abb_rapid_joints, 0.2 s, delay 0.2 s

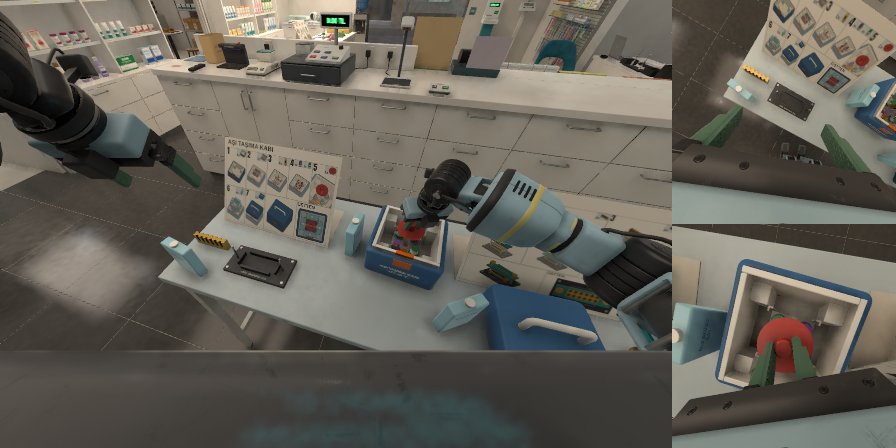R joints 72 41 -70 95 -121 82 44, 534 -223 142, 29 3 -96, 11 -99 0, 23. L joints 96 64 -59 125 -95 102 58, 405 299 397, 42 0 -91, -1 -100 0, 110. Torso joints 516. Base. Head 0 47. Camera 93 0 620, 68 0 -73, 0 -100 0
T_ROB_R: MoveAbsJ [72.2,40.6,-70.2,94.8,-120.9,81.5,44.3], vmax, fine, tool0;
T_ROB_R: g_MoveTo 23.0;
T_ROB_L: MoveAbsJ [96.4,63.5,-58.6,125.4,-95.1,102.4,57.5], vmax, fine, tool0;
T_ROB_L: g_MoveTo 110.0;
Set_torso [515.9];
Set_base [0.0,0.0,0.0];
Set_head [0.0,47.0];

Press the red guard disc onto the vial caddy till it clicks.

T_ROB_R: MoveAbsJ [71.8,40.6,-70.3,94.5,-121.2,81.1,44.4], vmax, fine, tool0;
T_ROB_R: g_MoveTo 12.8;
Set_base [0.0,-0.1,0.0];
